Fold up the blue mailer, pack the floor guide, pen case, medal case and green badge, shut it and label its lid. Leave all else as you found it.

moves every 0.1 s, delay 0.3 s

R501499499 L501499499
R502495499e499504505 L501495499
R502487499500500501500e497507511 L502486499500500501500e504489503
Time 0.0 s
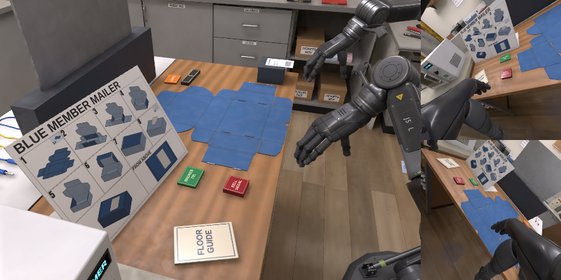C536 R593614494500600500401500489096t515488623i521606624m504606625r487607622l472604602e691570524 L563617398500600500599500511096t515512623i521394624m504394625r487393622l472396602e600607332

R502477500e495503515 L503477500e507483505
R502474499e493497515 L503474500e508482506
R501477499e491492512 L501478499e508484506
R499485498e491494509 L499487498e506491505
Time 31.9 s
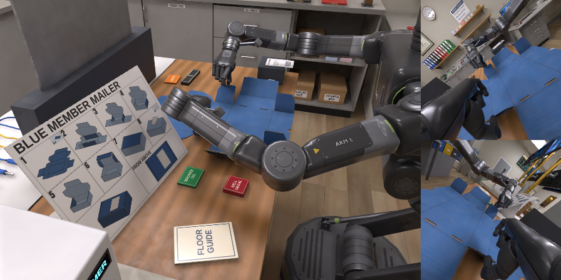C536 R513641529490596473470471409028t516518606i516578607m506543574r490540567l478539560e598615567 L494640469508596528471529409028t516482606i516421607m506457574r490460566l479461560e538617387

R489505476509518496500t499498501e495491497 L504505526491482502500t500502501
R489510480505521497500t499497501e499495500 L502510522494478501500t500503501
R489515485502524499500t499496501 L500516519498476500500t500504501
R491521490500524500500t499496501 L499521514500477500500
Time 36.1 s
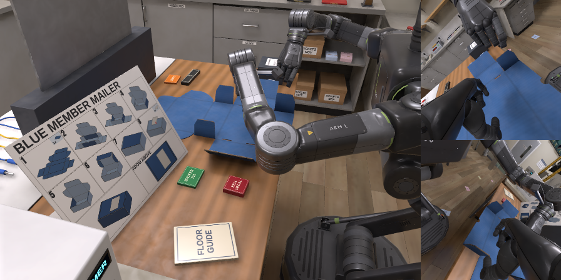C536 R568629511492600503468500405031t516515607i516578607m506543574r490540567l478539560e628603586 L531639488498600496469496405035t517487612i515417615m506457574r490460566l479461560e535610395

Lt501505500i501496500
Lt499502500
hold
Ri500501502
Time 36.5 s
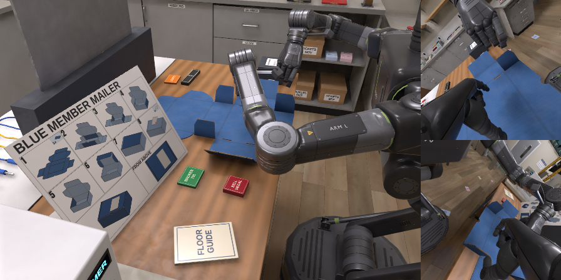C536 R568629511492600503468500405031t516515607i516578607m506543574r490540567l478539560e628603586 L531639488498600496469496405068t516510623i515397624m506457574r490460566l479461560e535610395

Rt501497506i499505509
Rt501488514i498515516
Rt499479515i499519514
Rt498478509i500519506
Rt499485502i501510501
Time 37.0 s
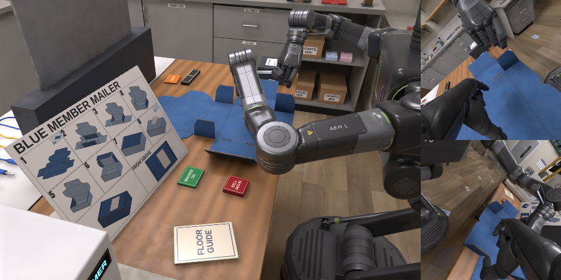C536 R568629511492600503468500405035t517513611i515583614m506543574r490540567l478539560e628603586 L531639488498600496469496405071t515512623i515395624m506457574r490460566l479461560e535610395

Ri501505499
Rt500497500
hold
hold
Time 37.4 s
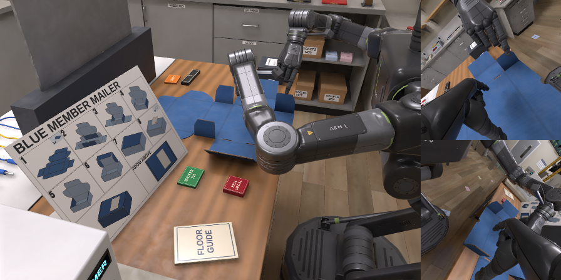C536 R568629511492600503468500405069t516490623i515605624m506543574r490540567l478539560e628603586 L531639488498600496469496405071t515512623i515395624m506457574r490460566l479461560e535610395

R501500499t500510501i500496500 L500507499
Rt500512501i500490500 L500515499e501505498
R501501499t500513501i500491500 L501521499
R501501498t500512500i500494499 L501519498
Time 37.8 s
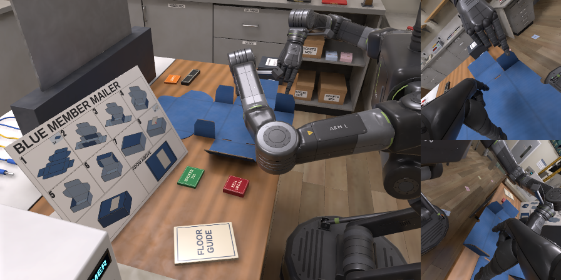C536 R568629511492600503468500405069t516488623i515601625m506543574r490540567l478539560e628603586 L531639488498600496469496405071t515512623i515395624m506457574r490460566l479461560e535610395

R501501498t500513500i500493499 L501517499
R501501499t500513500i500489500 L500515499
R500501499t500512500i500489500 L501513499
R500502499t500510500i500488500 L501511499
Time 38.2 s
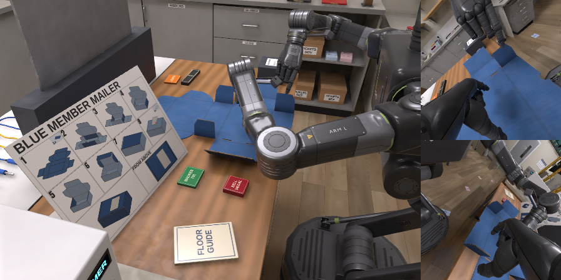C536 R568630511492600503468500405047t516505624i515590626m506543574r490540567l478539560e628603586 L531647488498600496469496405071t515512623i515395624m506457574r490460566l479461560e536613394

R501507499t500509500i500488500 L501509499
R501513499t500508500i500488500 L500508499
R501517499t500507500i500494500 L500507499
R501519499t500503500i500496500e505505501 L501509499
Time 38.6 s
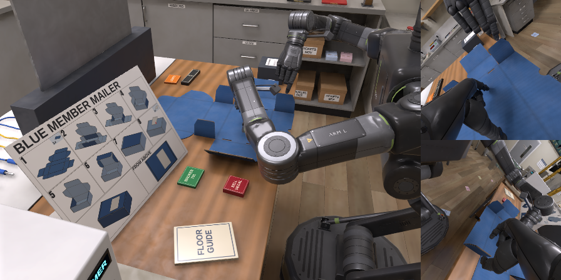C536 R568631511492600503468500405025t515519624i515575626m506543574r490540567l478539560e628604586 L531652488498600496469496405071t515512623i515395624m506457574r490460566l479461560e537616393

R501518499t500499500e505504501 L501511499
R500516500t500504499i500493499m500500499r500500499l501500499 L501513499
R499509500t500502500i500499500m500501500l501500500
hold
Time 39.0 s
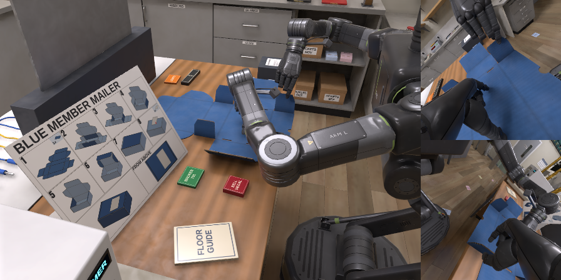C536 R569638510492600503468500405014t515526625i515567626m506543574r490540567l478539560e630606586 L531654488498600498469498405071t515512623i515394624m506457574r490460566l479461560e537618393

Rm500500501 L500512499i500501500
hold
Lt501500500
hold
